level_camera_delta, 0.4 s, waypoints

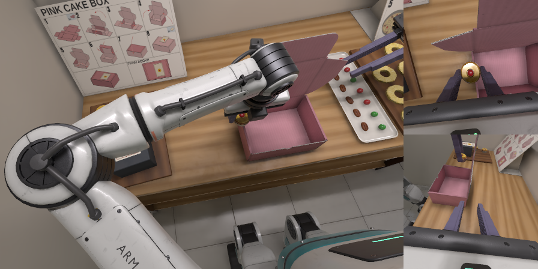R 388 465 398, -81 57 -13, -16 0 99, 35. L 75 493 269, -4 97 23, 99 0 17, 50. Base. Camera 627, -7 91 40, 100 8 0

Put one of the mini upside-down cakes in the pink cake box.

R500500500500500500500 L643504529500500499499 B500500500
